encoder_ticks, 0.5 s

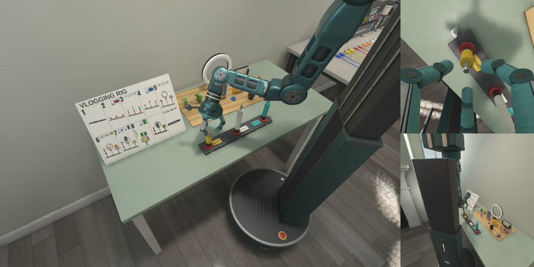R joints 5 3 94 39 -87 105, 417 40 141, 0 1 -100, -32 -95 -1, 47, tips 0 -32 155, 27 16 155, -27 16 155. Torso joints 838. Base. Camera 303 674 846, 16 -64 -76, -97 -24 0
2107,2079,3122,2493,1061,3245,47,0,-32,155,27,16,155,-27,16,155,838,0,0,2048

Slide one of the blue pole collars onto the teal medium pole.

2107,2079,3121,2493,1061,3245,148,0,-84,152,73,43,152,-73,42,152,838,0,0,2048
